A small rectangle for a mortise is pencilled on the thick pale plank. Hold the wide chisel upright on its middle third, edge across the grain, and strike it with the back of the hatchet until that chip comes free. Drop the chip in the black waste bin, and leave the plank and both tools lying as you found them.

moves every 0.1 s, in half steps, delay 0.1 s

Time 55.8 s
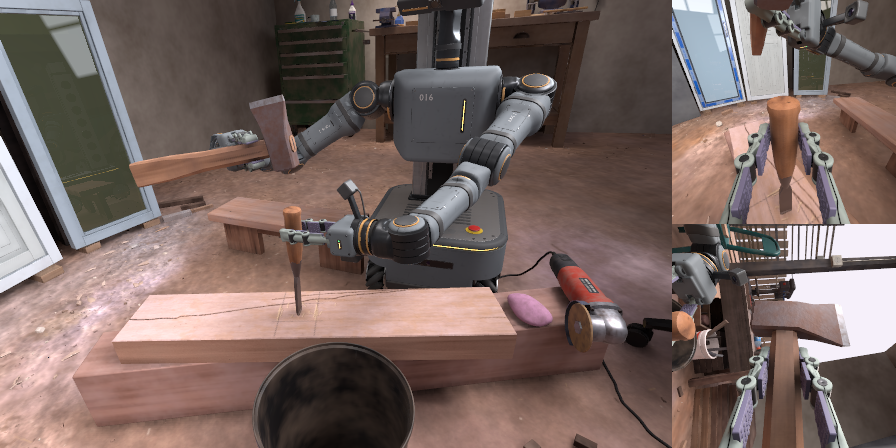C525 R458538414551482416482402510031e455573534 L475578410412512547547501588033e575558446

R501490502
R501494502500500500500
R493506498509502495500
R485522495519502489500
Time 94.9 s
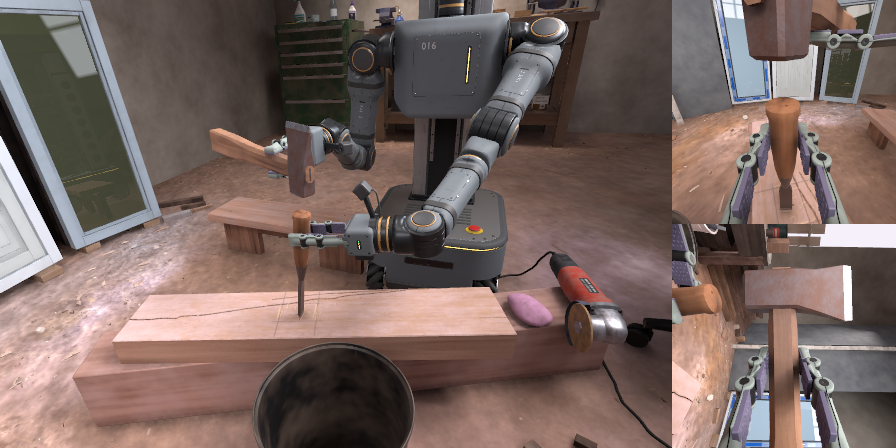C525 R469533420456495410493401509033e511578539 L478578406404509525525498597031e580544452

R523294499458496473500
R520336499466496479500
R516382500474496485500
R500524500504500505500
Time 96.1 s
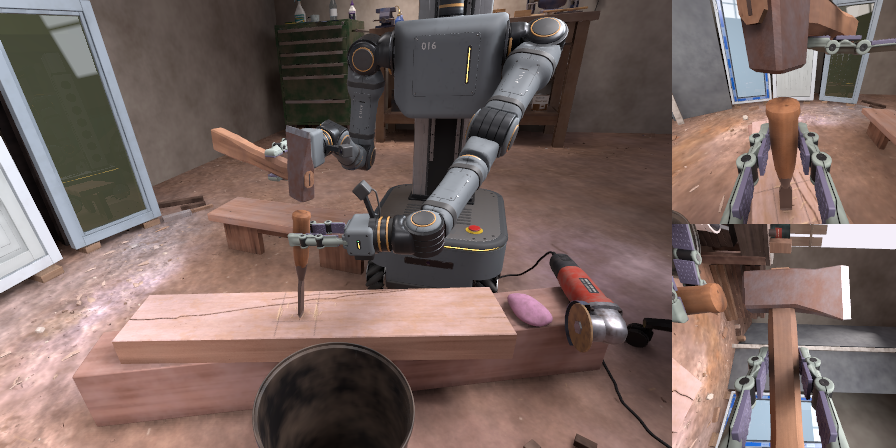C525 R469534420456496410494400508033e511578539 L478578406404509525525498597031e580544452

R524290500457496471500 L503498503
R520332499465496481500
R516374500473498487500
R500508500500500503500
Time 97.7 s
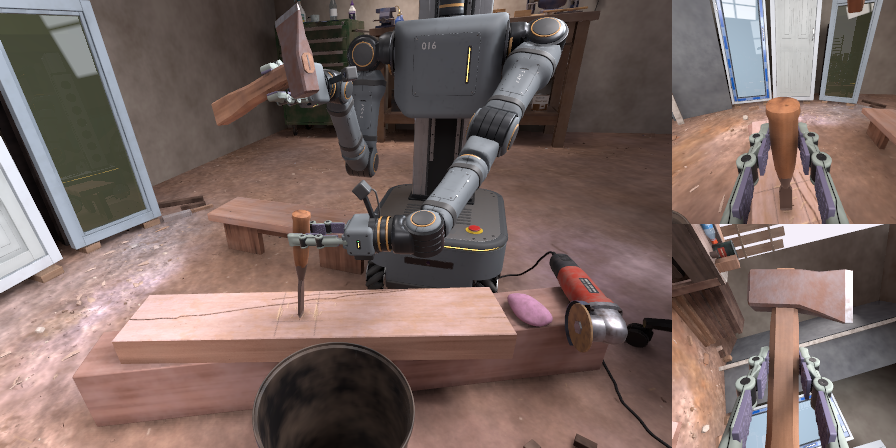C525 R472506420457485411480405526032e514576520 L478578406404509525525498597031e580543452

R485656505528502523500
R467812508566506546500
R452900512596508562500
R468784515
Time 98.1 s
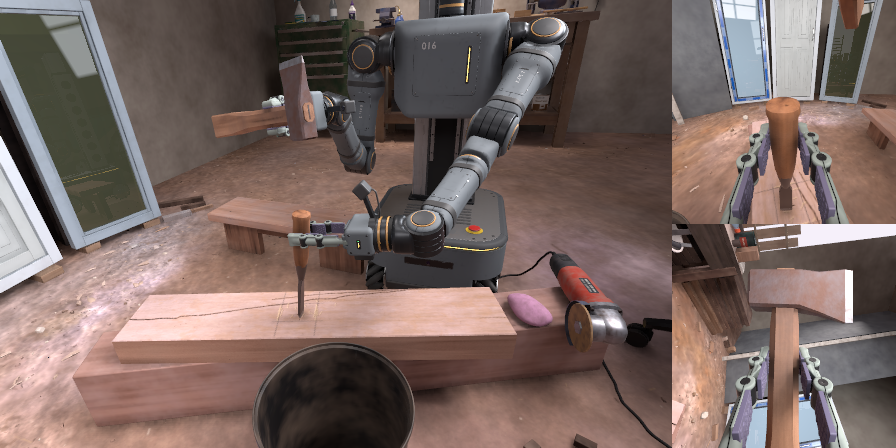C525 R469534420457496410495400507032e511578534 L478578406404509525525498597031e580543452

R501530507507500502500
R525334502458496467500
R531250497445494458500
R531236499443492462500
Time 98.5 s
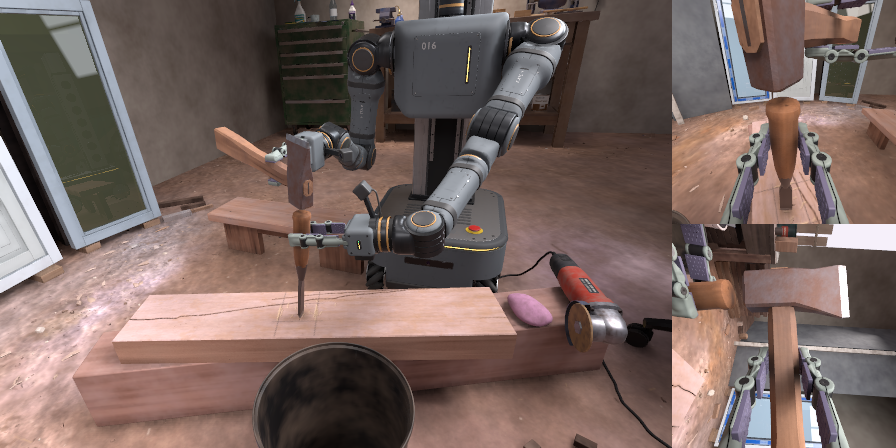C525 R469537420456497410495400505033e511578540 L478578406404509525525498597031e580543452

R525282502455494470500
R520324499462496477500
R517362498470498484500
R506476500493500498500
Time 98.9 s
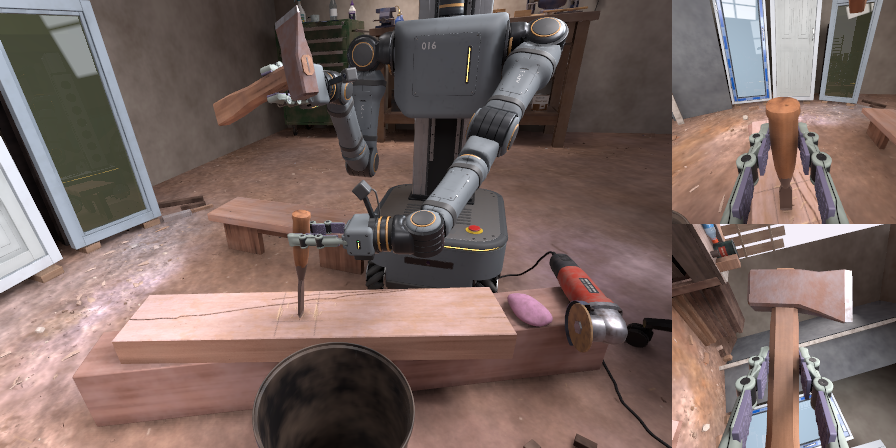C525 R472506420457485411480405526032e514577520 L478578406404509525525498597031e580543452

R487640503526502520500
R468798506564504543500
R454894511594508562500
R465806515579506551500
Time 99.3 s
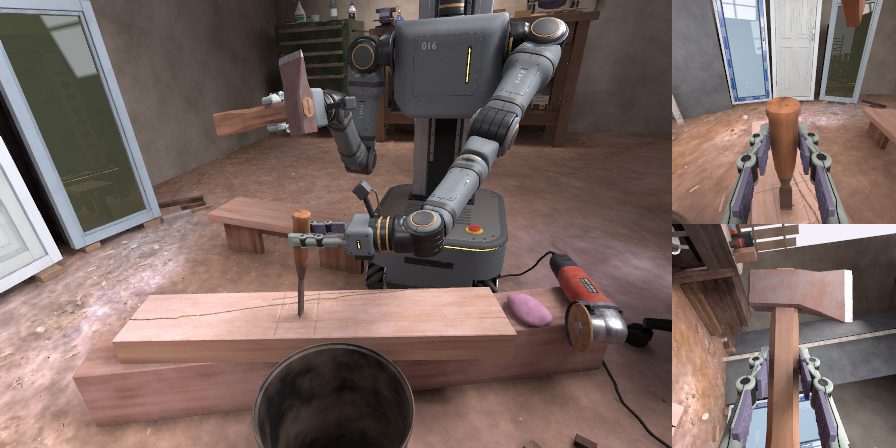C525 R468540420456500410499400501032e510577541 L478578406404509525525498597031e580543452

R498558510515502508500
R521376506466496474500
R521354500467496468500
R517386501
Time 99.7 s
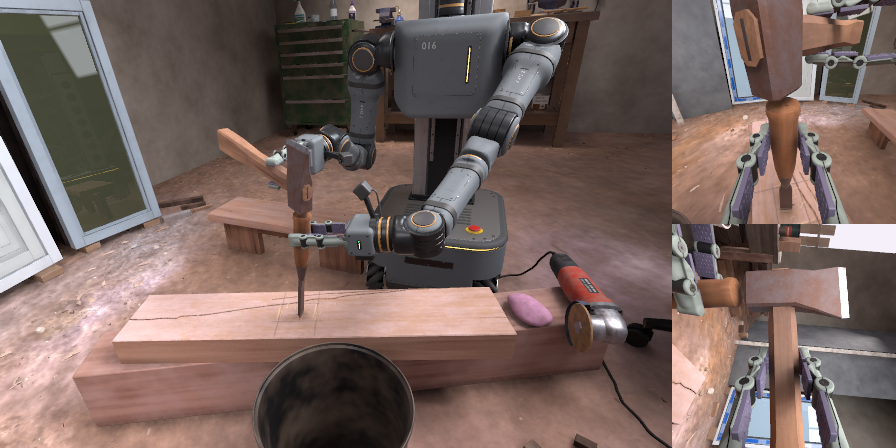C525 R468542421456499410498400501033e511577543 L478578406404509525525498597031e580543452

R507456502491498492500
hold
hold
hold
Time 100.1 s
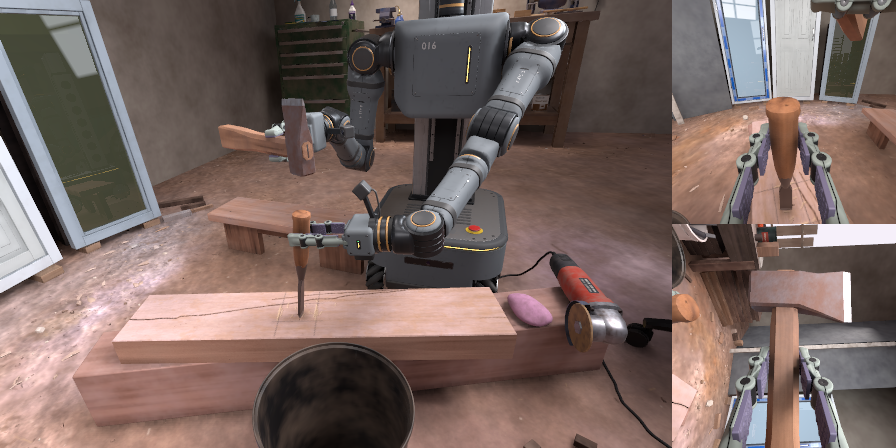C525 R469538421457498410495400504032e510577542 L478578406404509525525498597031e580543452

R505454503487500498500
R511412506476498494500
R519350510462498490500
R522314513453496488500
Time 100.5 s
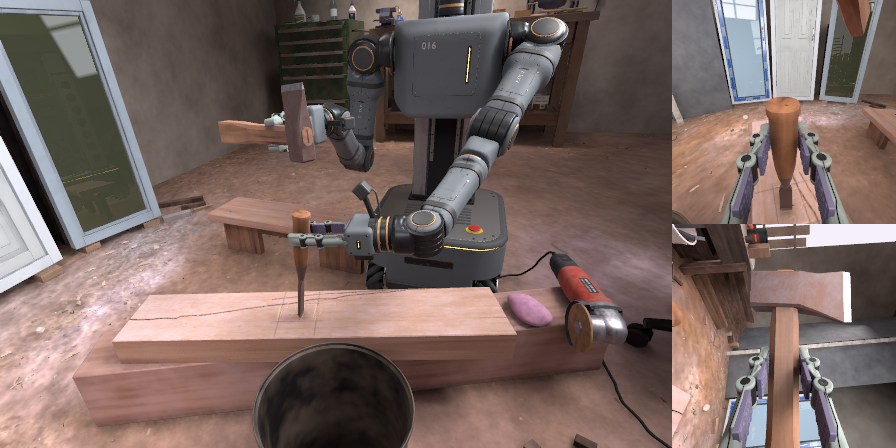C525 R470527421457491410492401513032e510578538 L478578406404509525525498597031e580543452

R522314513454496490500
R517368514465496493500
R499538511505500506500
R480722507550506518500
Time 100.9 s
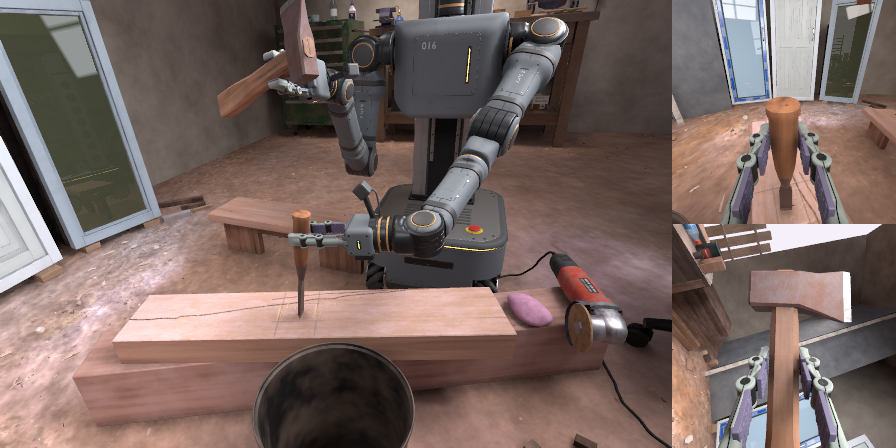C525 R472506423458476412488406531032e511577528 L478578406403509525525498597031e580543452

R466868495596510531500
R470888489607510534500
R490672501547504515500
R512412514471496488500
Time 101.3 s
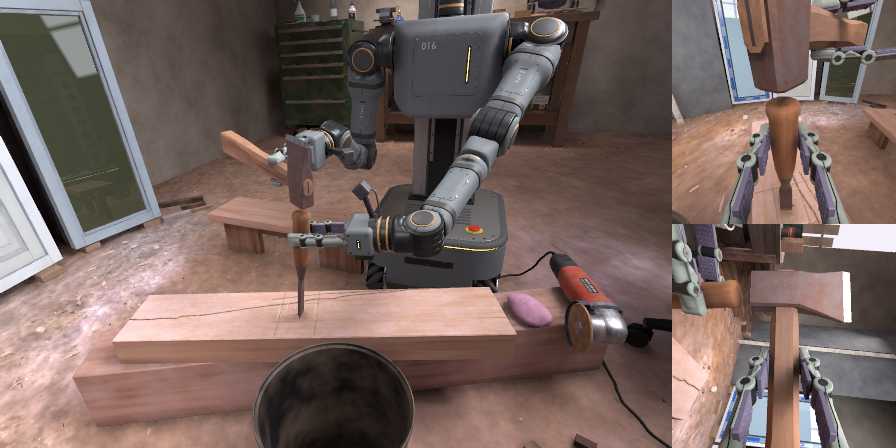C525 R468555421455508411505401488035e513577545 L478578406403509524524498597031e580543452

R520284520443492478500
R525226513435492480500
R525258507443492483500
R521304500453494485500
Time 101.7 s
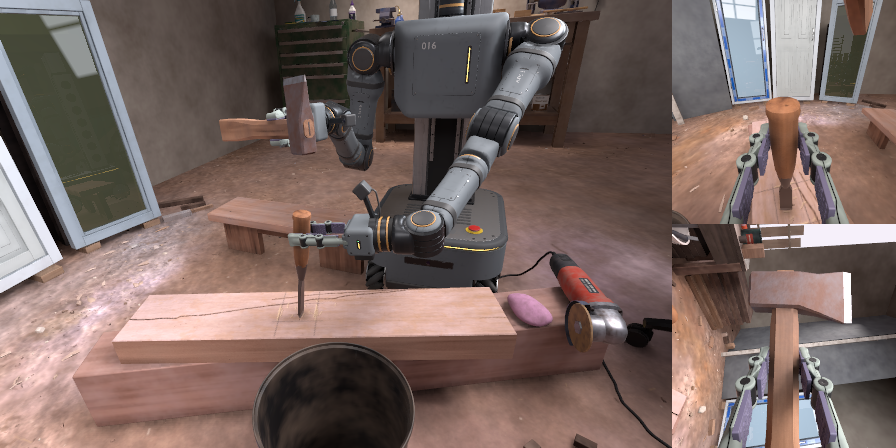C525 R470526424457489410493401516033e509577543 L478578406404509525525498597031e580543452

R517346498462496490500
R511404501476498494500
R496564501512502505500
R479734503555506518500
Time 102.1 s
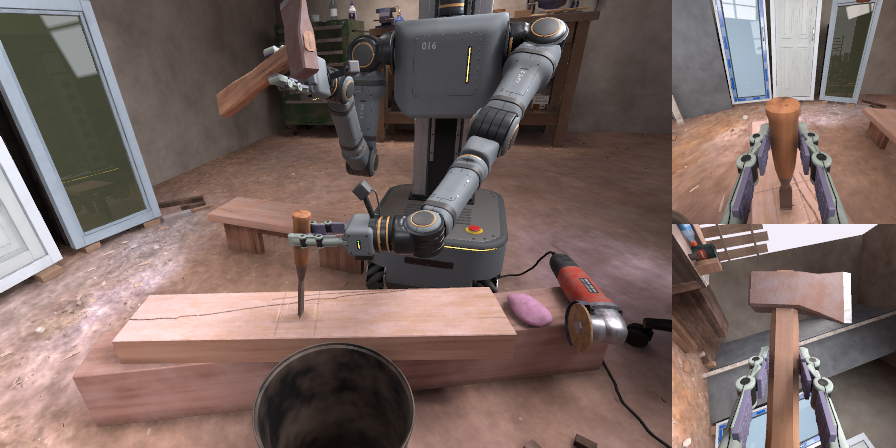C525 R472506423458476413488406532032e512577528 L478578406403509525525498597031e580543452

R466874495596510531500
R468888491607510534500
R490672501547504515500
R512410514472496490500
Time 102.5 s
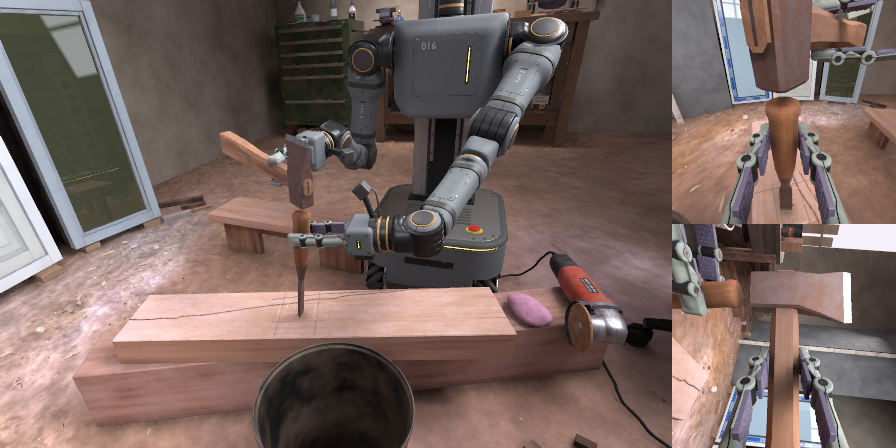C525 R468555422454507411504401490035e515577546 L479578406403509524524498597031e580543452

R520286520445492476500
R523226512435492480500
R525258507443492480500
R521302500453494485500
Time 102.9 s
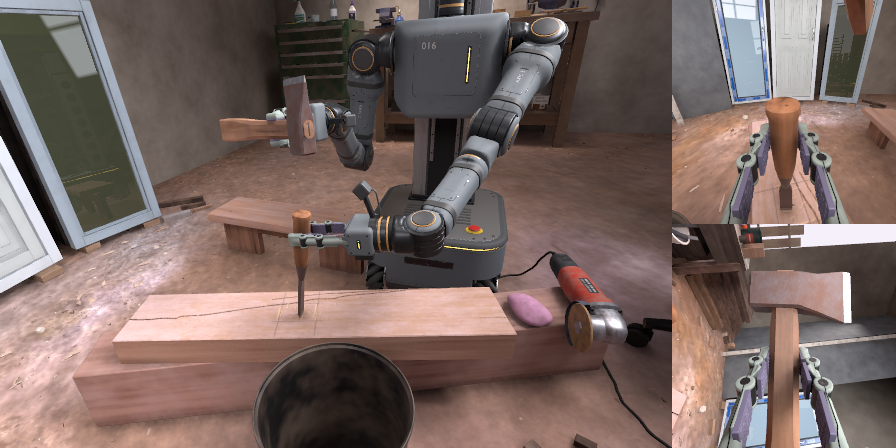C525 R471522424457486411492402519032e509577539 L478578406404509525525498597031e580543452

R518344500462496490500
hold
R496564501512502505500
R479736503554504519500
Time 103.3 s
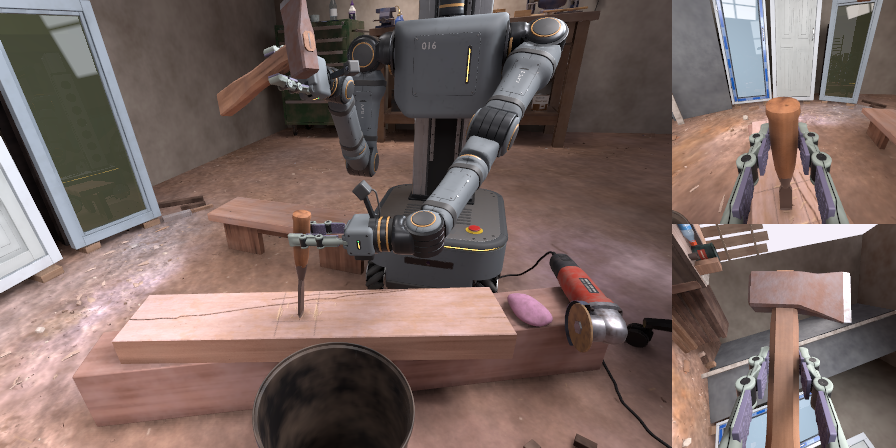C525 R472506423458476413488406532032e512577527 L478578406403509525525498597031e580543452

R465874493596510531500
R468888491610510535500
R490670501549504513500
R512410514471496488500
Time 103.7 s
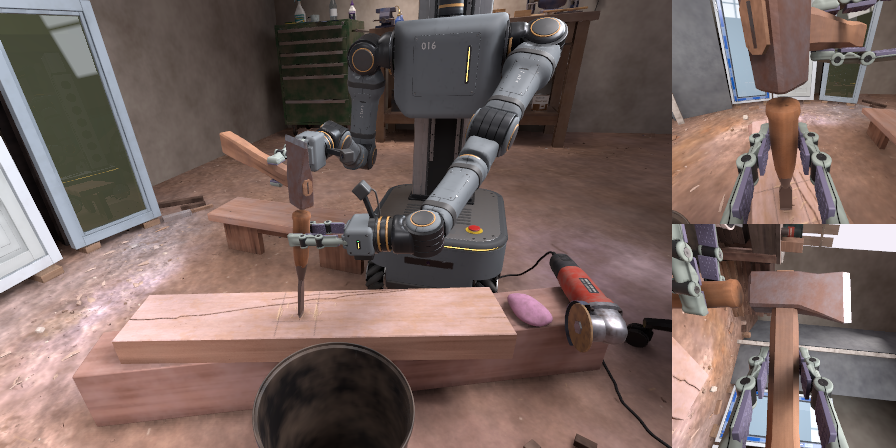C525 R468555422455504411506400493034e515577547 L479578406403509524524498597031e580544452

R516290518451492474500
R523232512439492479500
R525258507447494482500
R523302502456494486500
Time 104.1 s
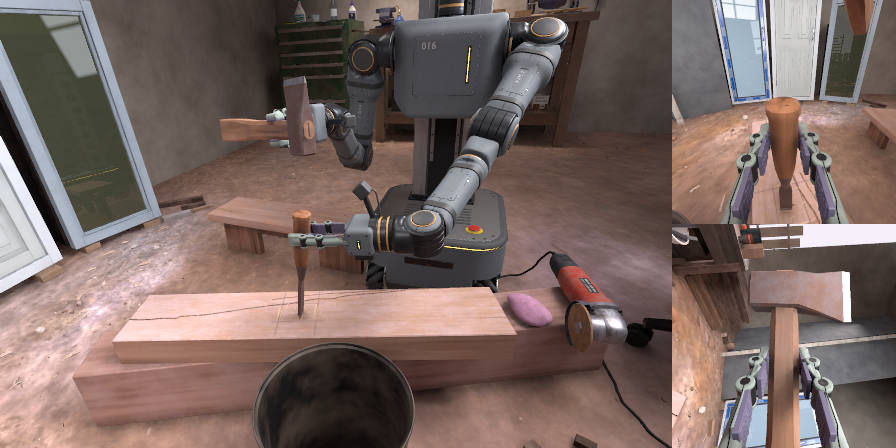C525 R471523424457486411492402519033e509577539 L478578406404509525525498597031e580543452

R517342498464496489500
hold
R496564501512502505500
R479734503554504519500
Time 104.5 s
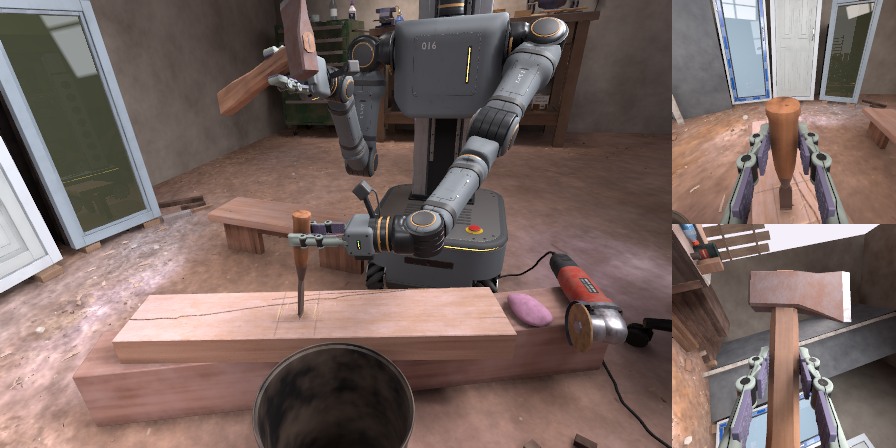C525 R472506423458477412488406531032e512577527 L478578406403509525525498597030e580543452

R466872495596508531500
R469888492607510534500
R490672501547506515500
R512412514472498490500
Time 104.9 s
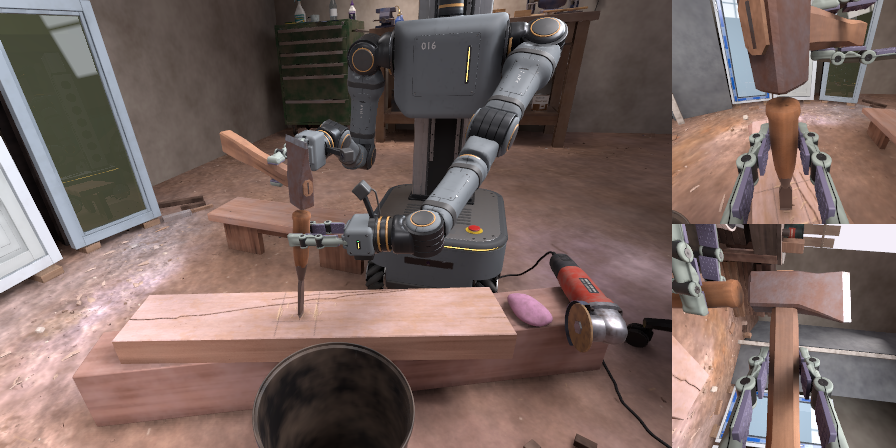C525 R468555422455504411506400492035e515577547 L479578406403509524524498597031e580544452

R516288518451492474500
R522228513438490477500
R525258507445492482500
R523304502456494486500
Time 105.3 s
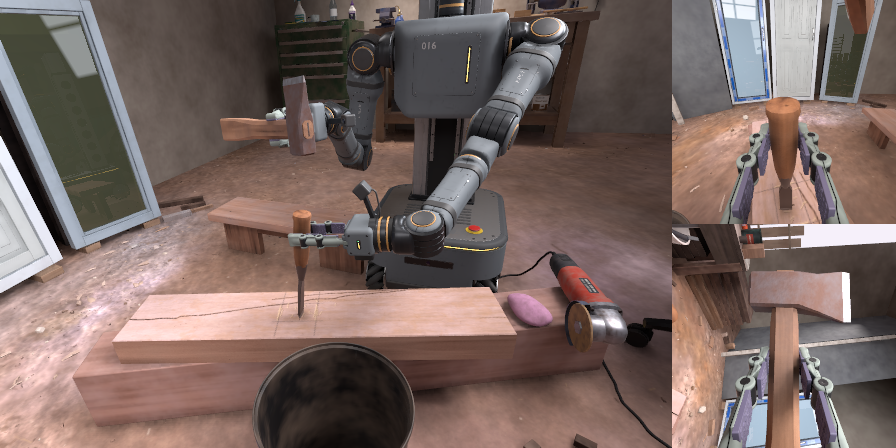C525 R470522424458486410492402519033e508577539 L478578406404509525525498597030e580543452

R517344498464496489500
hold
R496564501512502505500
R479736503554506519500
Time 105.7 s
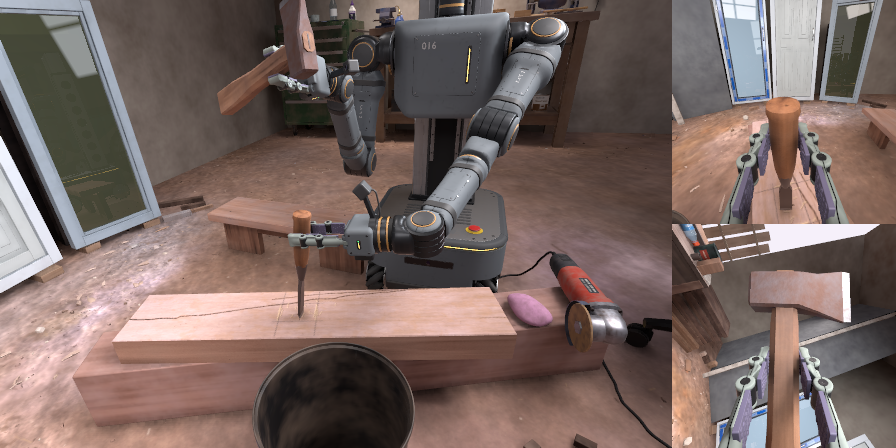C525 R472506423458477412488406531032e510577528 L478578406403509525525498597030e580543452

R468874494596510531500
R470890489607510534500
R490672501547504515500
R512410514470496489500
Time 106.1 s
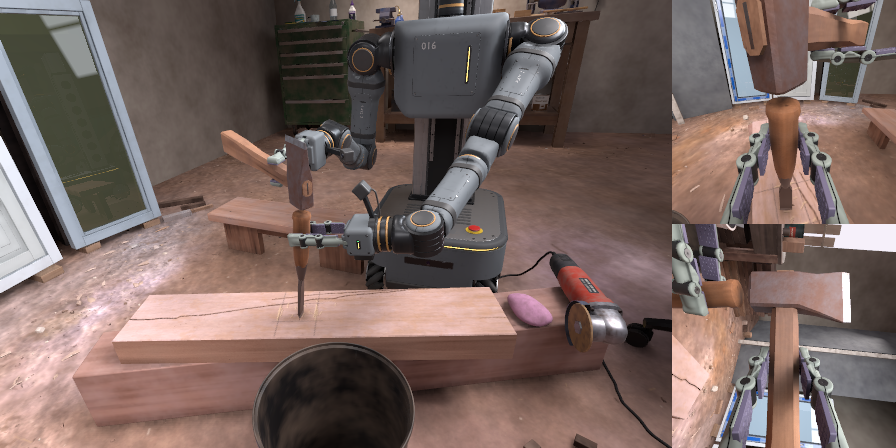C525 R468555421455504411506400493034e515577547 L479578406403509524524498597031e580544452

R517288520452492473500
R522228513438492477500
R525260507446492481500
R520304501456494486500
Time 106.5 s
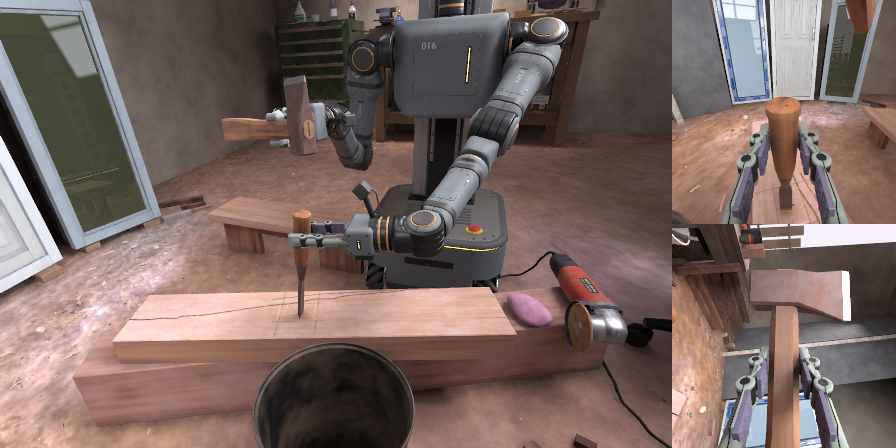C525 R471522424457486411492402519033e509577539 L478578406403509525525498597030e580543452

R517344498465496490500
hold
R496564501512502505500
R479736503553506518500
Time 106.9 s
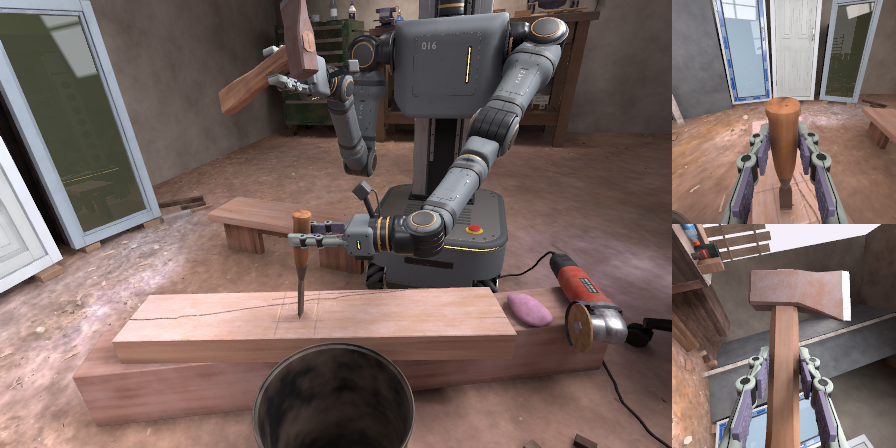C525 R472506423458477412488405530032e511577527 L478578406403509525525498597030e580543452

R466874495596510531500
R471888491607510534500
R490670501547504515500
R512422514472496490500
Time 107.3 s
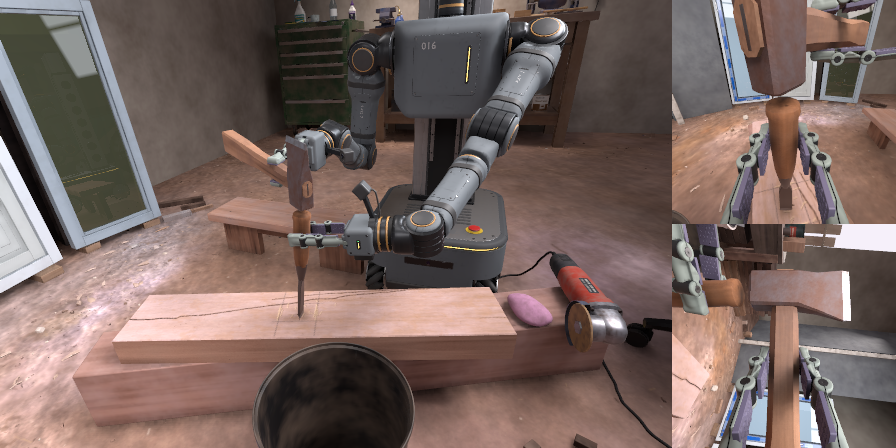C525 R467555421454508411505401488035e513577545 L478578406403509524524498597031e580544452

R513354521463494482500
R512362514467494489500
hold
hold
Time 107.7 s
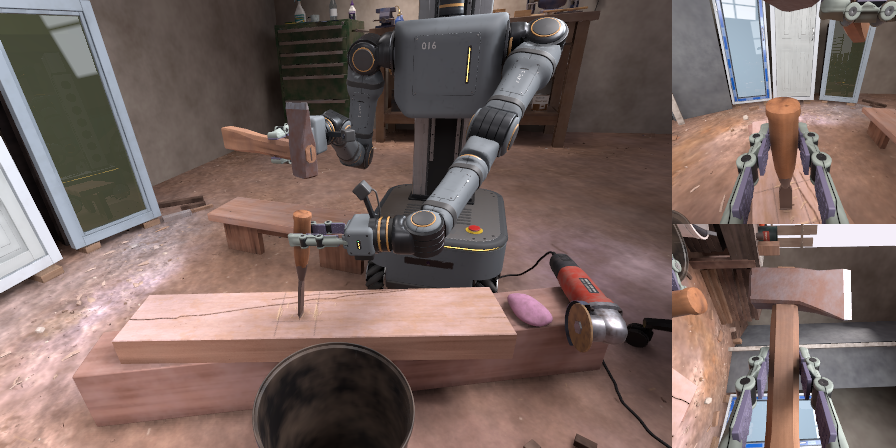C525 R469538424457497410496400505033e509577546 L478578406403509525525498597030e580543452

hold
hold
R506454500486500499500
R511412501476498497500
